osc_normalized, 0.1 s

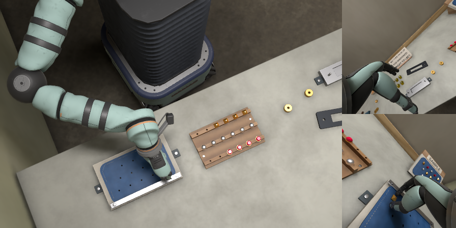R 559 -312 33, 0 0 -100, 99 -16 0, 11, tips 13 24 105, 13 56 105, 6 38 53. L 494 265 295, 0 0 -100, -100 0 0, 81, tips 13 10 103, 18 -89 104, 3 -90 105. Base. Camera 702 -375 1265, -21 13 -97, 54 84 0

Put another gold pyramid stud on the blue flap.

[0.001, 0.001, 0.011, 0.000, 0.000, 0.000, 0.73, 0.000, 0.000, 0.000, 0.000, 0.000, 0.000, 0.000, 0.000, 0.000, 0.000, 0.000, 0.000, 0.000, 0.000, 0.000, -1.00, 0.000, 0.000, 0.000, 0.000, 0.000, 0.000, 0.000, 0.000, 0.000, 0.000, 0.000, 0.000]
